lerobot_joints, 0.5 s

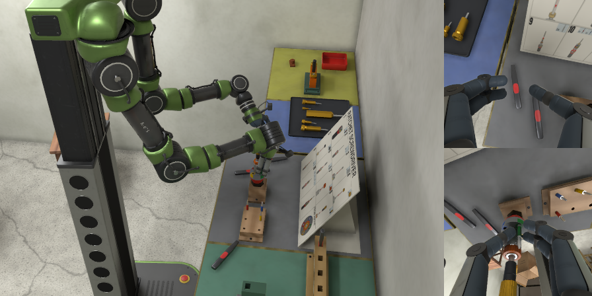R joints -25 14 81 39 -75 131, 491 68 996, -17 9 -98, -27 -96 -4, 11, tips 0 -12 146, 12 17 146, -12 15 146. L joints 22 -7 98 50 -81 51, 522 280 983, 58 0 -82, 0 -100 0, 32, tips 0 25 130, 12 -24 131, -12 -24 131. Torso joints 832. Base. Camera 424 -1361 2223, -4 78 -62, 100 4 -2
{"right_j1.pos": -25.1, "right_j2.pos": 13.9, "right_j3.pos": 81.4, "right_j4.pos": 38.7, "right_j5.pos": -74.6, "right_j6.pos": 130.7, "right_grip.pos": 9, "right_thumb_x.pos": 0.0, "right_thumb_y.pos": -12.5, "right_thumb_z.pos": 145.6, "right_index_x.pos": 11.5, "right_index_y.pos": 17.1, "right_index_z.pos": 146.4, "right_middle_x.pos": -11.5, "right_middle_y.pos": 14.6, "right_middle_z.pos": 146.0, "left_j1.pos": 22.4, "left_j2.pos": -6.8, "left_j3.pos": 98.1, "left_j4.pos": 50.4, "left_j5.pos": -81.2, "left_j6.pos": 51.1, "left_grip.pos": 25, "left_thumb_x.pos": 0.0, "left_thumb_y.pos": 25.1, "left_thumb_z.pos": 129.5, "left_index_x.pos": 11.5, "left_index_y.pos": -23.6, "left_index_z.pos": 130.9, "left_middle_x.pos": -11.5, "left_middle_y.pos": -24.0, "left_middle_z.pos": 130.9, "t1.pos": 831.6, "forward.pos": 0.0, "left.pos": 0.0, "turn_left.pos": 0.0}

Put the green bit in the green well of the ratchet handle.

{"right_j1.pos": -22.8, "right_j2.pos": 14.7, "right_j3.pos": 81.4, "right_j4.pos": 39.3, "right_j5.pos": -76.7, "right_j6.pos": 129.3, "right_grip.pos": 10, "right_thumb_x.pos": 0.0, "right_thumb_y.pos": -14.8, "right_thumb_z.pos": 145.8, "right_index_x.pos": 11.5, "right_index_y.pos": 16.9, "right_index_z.pos": 146.6, "right_middle_x.pos": -11.5, "right_middle_y.pos": 15.0, "right_middle_z.pos": 146.1, "left_j1.pos": 22.4, "left_j2.pos": -6.8, "left_j3.pos": 98.1, "left_j4.pos": 50.4, "left_j5.pos": -81.2, "left_j6.pos": 51.1, "left_grip.pos": 25, "left_thumb_x.pos": 0.0, "left_thumb_y.pos": 24.5, "left_thumb_z.pos": 129.8, "left_index_x.pos": 11.5, "left_index_y.pos": -23.7, "left_index_z.pos": 130.8, "left_middle_x.pos": -11.5, "left_middle_y.pos": -24.1, "left_middle_z.pos": 130.9, "t1.pos": 831.6, "forward.pos": 0.1, "left.pos": -0.1, "turn_left.pos": 0.0}
